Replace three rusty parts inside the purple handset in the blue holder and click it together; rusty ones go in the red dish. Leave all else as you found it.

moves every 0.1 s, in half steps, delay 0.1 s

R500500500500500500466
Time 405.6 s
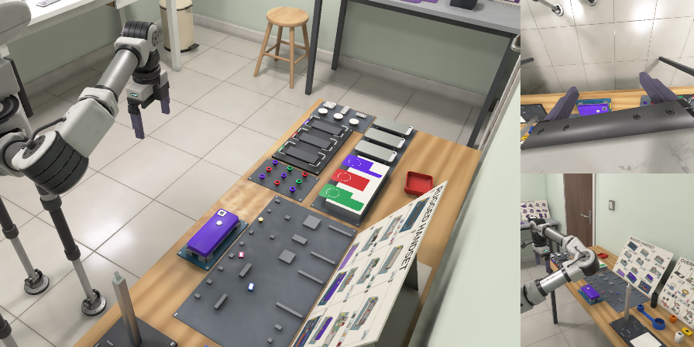C541 R437667485500600500537500593110e414630401

R494492500503500501500
R485480499507500506500
R471466498511498511500
R461454498515496516500
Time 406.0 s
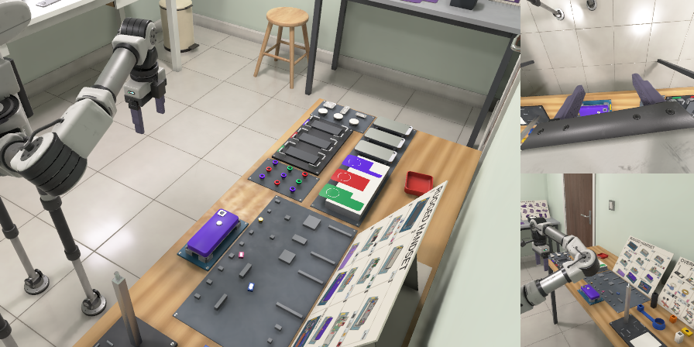C541 R434663485496600504537497593076e413631399

R449438494522494519500
R439426491529492526500
R435422486532488529500
R434422482534484528500
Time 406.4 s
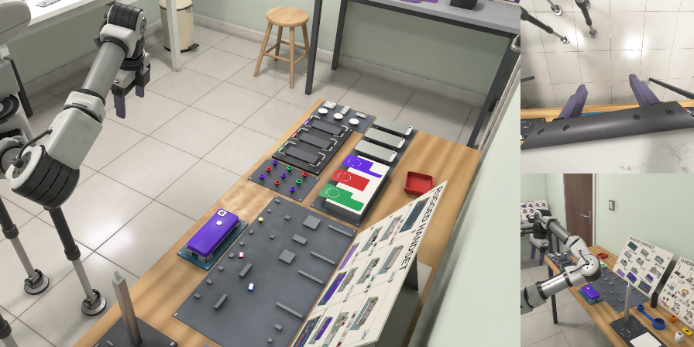C541 R424650483482596520533487593076e411634396

R433424476536480527500e490540474
R436426471536478529500e492540478
R438430466535476530500
R438434459534472528500
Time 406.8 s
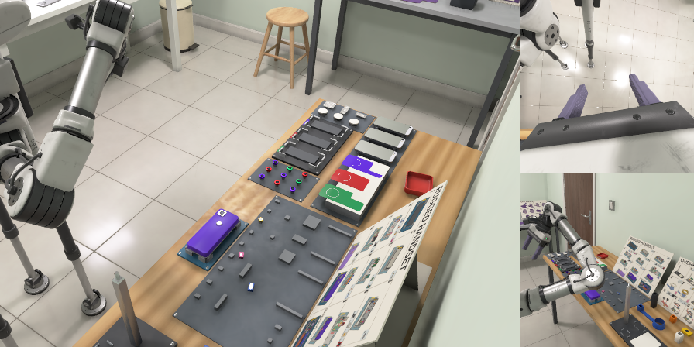C541 R408633477457580541522466591076e409644390

R439438452533470526500
R441444445531468525500e503548490
R444450436526464524500e504544494
R445458427524460523500e508546499
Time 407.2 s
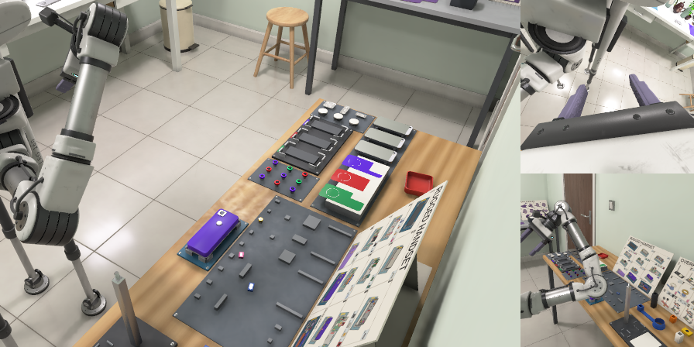C541 R397622467437563545511450586076e409652388

R452470424520460520500e509546501
R461482425516462515500e507540502
R469490435512466508500e508532504
R478498446508472505500e506522504
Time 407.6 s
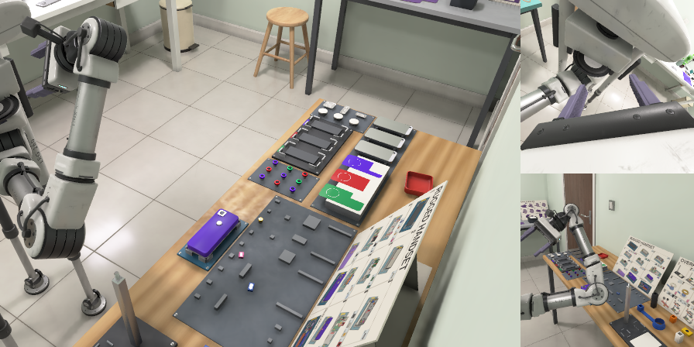C541 R388616451420549533495438579076e410661387

R482504447505472502500
R485510442504470500500e573570571
R486520435505468496500e621598636
R496534433504468494500e616590662
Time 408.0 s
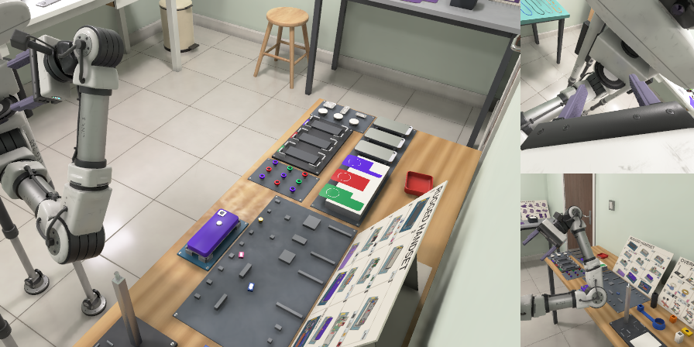C541 R383618439414548518479435573076e416670393

R502544431505468490500e589564663
R507554433505466485500e572542670
R515564443506468481500e554524668
R523570453505472479500e538510659
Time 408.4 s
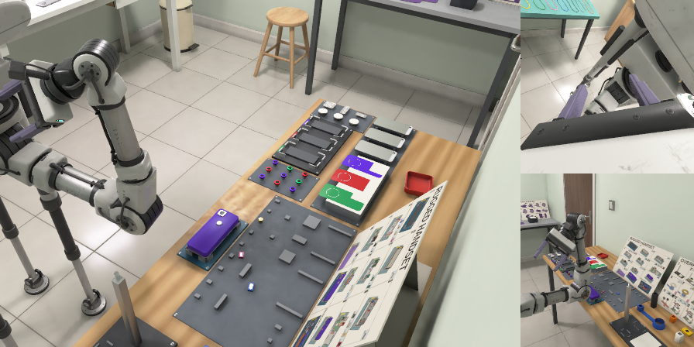C541 R384628426417555501458435563076e437684427

R525568465508478480500e523498647
R526564478508482480500e512490628
R525556486508486482500e504484607
R521548494507490485500e500484585
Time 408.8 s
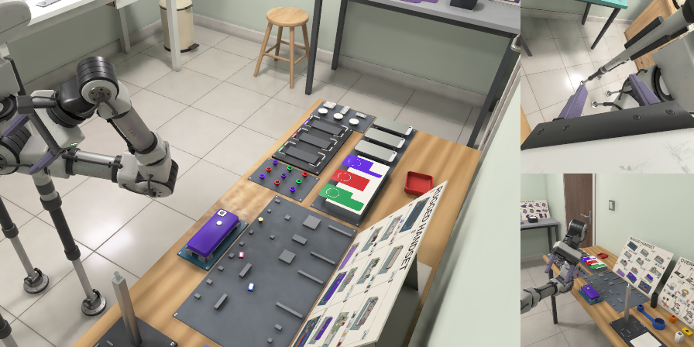C541 R389642419426567493440439552076e442685457

R516538498507494489500e497484561
R511526500504496492500e496488542
R506514500502498495500e498492524
hold
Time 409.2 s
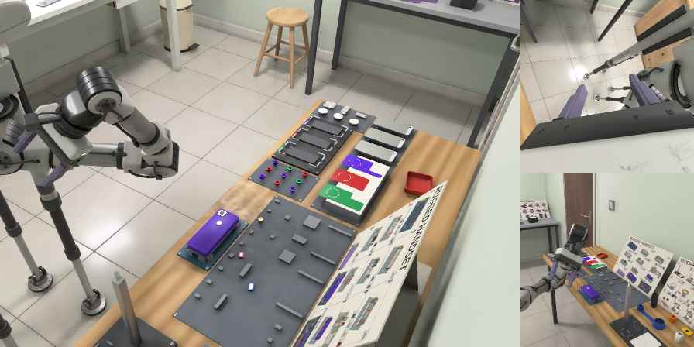C541 R392649419431572493434441547076e442682470

hold
hold
hold
B502502500
B508507500
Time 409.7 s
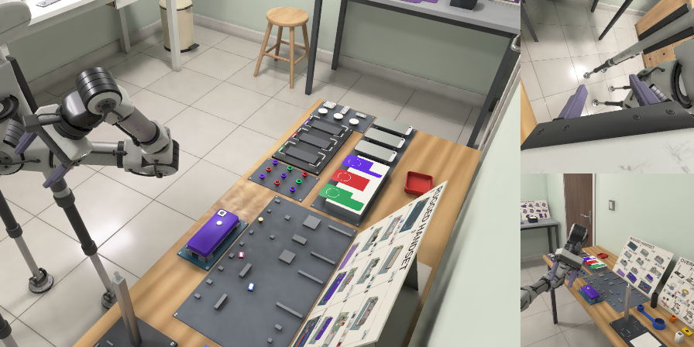C541 R392649419431572493434441546076e442682472

R503500501 B516515500
B525522500
B532529500
B538534500
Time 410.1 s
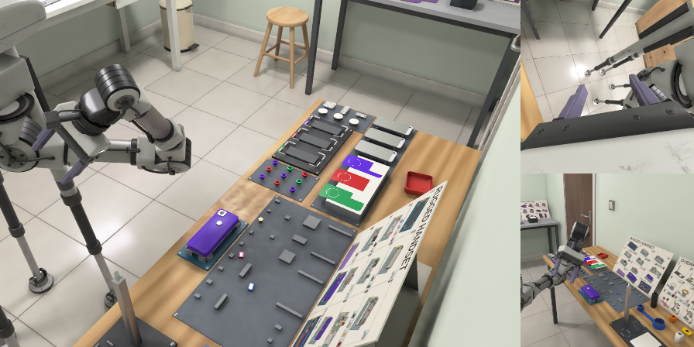C541 R402649422431573493433441546076e449682474

B541538500
B543539500
B543539500
B542538500
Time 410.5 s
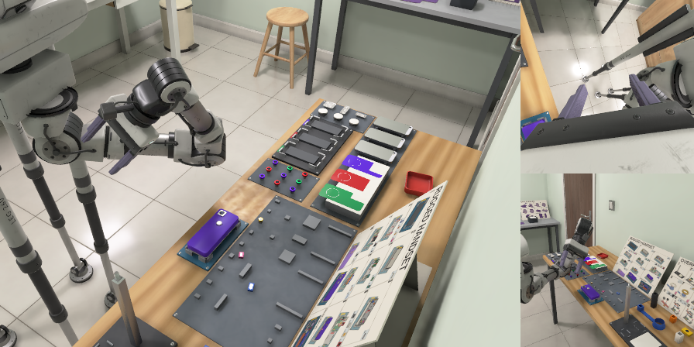C541 R428649432431572493434441546076e477682485

B538535500
B533530500
B526523500
B519516500
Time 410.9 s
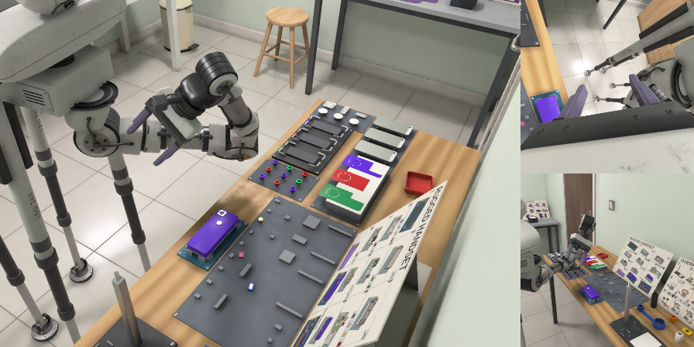C541 R445649439431572493434441546076e492682491

B510509500
hold
hold
hold
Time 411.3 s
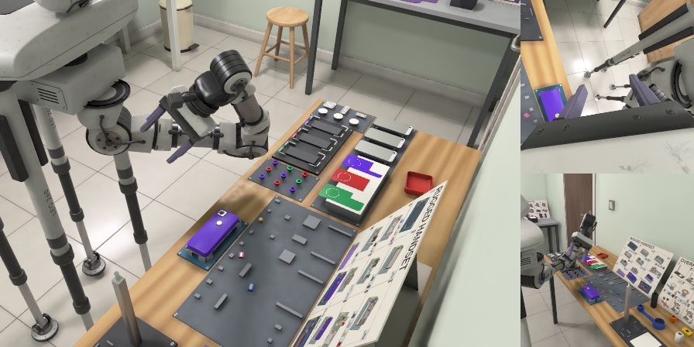C541 R449649440431572493434441546076e498682493

hold
hold
hold
R500512487500498494500e500490513
R501526474500494487500e500478522
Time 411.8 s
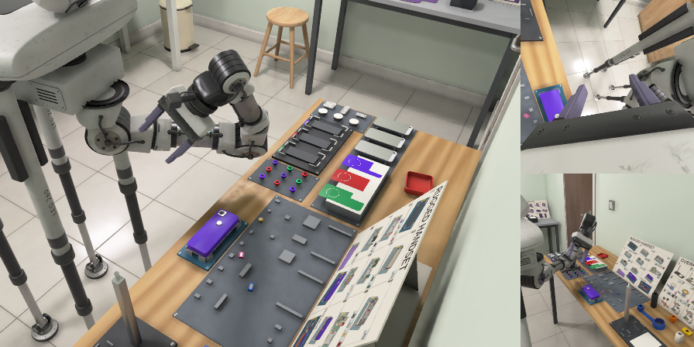C541 R449649440432573493433442546076e498682493

R503542463499492481500e498468535
R509556456497490475500e495458543
R520572456497490469500e491452555
R530582461498492467500e490444559
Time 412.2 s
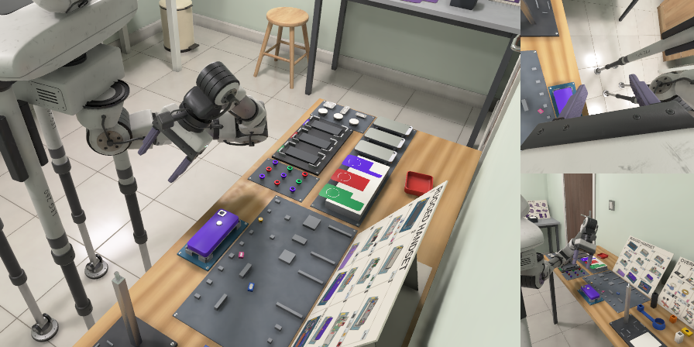C541 R450659432444582489423453542076e498676500

R540592470499496464500e483442562
R549598482500500461500e476432562
R554598497502504461500e477446551
R559596508506506464500e483478540
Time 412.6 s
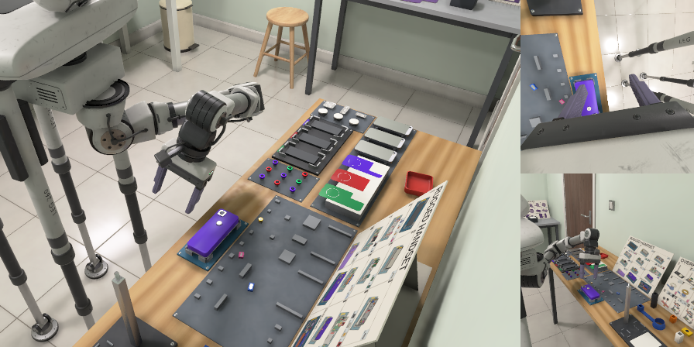C541 R459679426468594489412474541076e494663512

R556588519507508467500e481476539
R554580529508510469500e479480542
R547568534507510474500
R540558534507510478500
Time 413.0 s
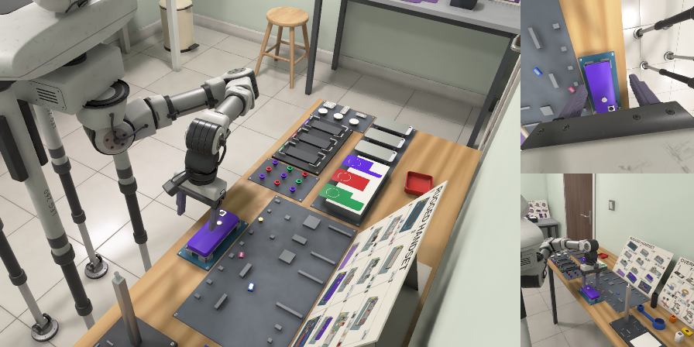C541 R472699432491600496412494546076e489659522

R530544529506510483500
R520530525506508487500
R512516515
hold
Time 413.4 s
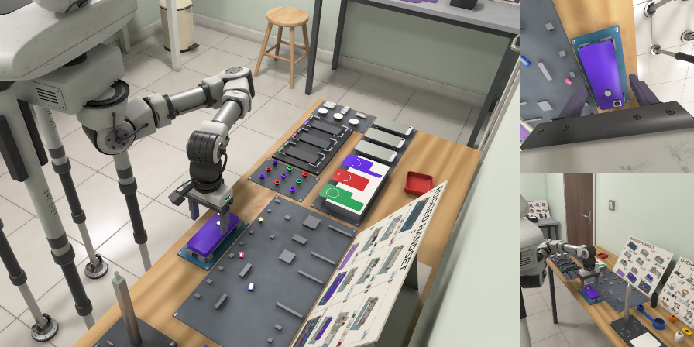C541 R476706437500600500414500551076e487660526

hold
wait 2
R502508499
R506516498501500502500
R506520500501498502500
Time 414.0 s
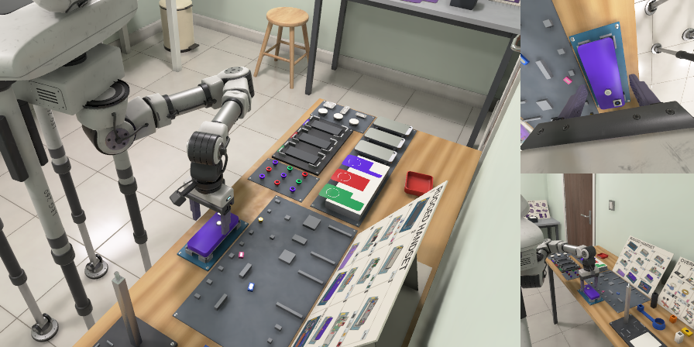C541 R477708437500600501414500551076e487661526

R506520500501498502500
R504520500
R502520499
R500516500
